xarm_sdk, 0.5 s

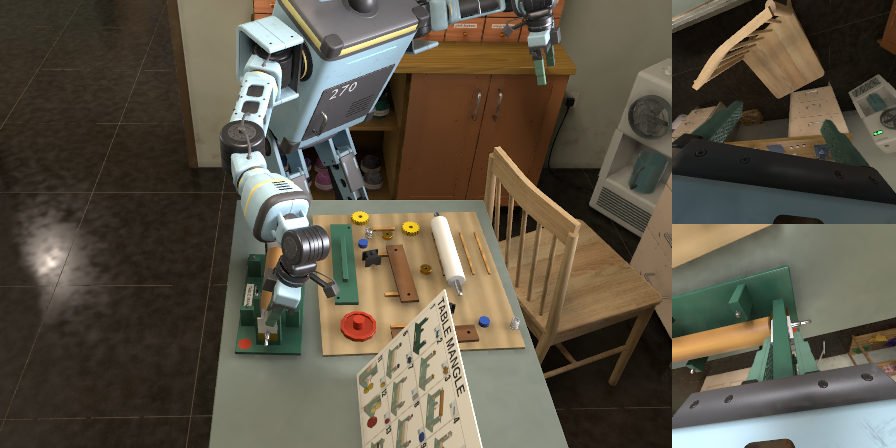R 547 -605 104, -21 -25 -94, 77 -64 0, 27. L 443 385 311, 31 15 -94, -42 91 1, 110. Base. Camera 1301 -1105 1128, -57 50 -65, 64 77 4
right.set_servo_cartesian([546.9, -605.3, 103.6, -179.9, 19.2, 50.2])
right.set_gripper_position(208)
left.set_servo_cartesian([443.5, 385.2, 310.8, 179.6, 20.4, -155.0])
left.set_gripper_position(850)
base.move(0.0, 0.0, 0.0)

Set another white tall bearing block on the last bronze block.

right.set_servo_cartesian([546.9, -605.3, 100.6, -179.9, 19.2, 50.2])
right.set_gripper_position(285)
left.set_servo_cartesian([443.4, 385.2, 310.7, 179.6, 20.4, -155.0])
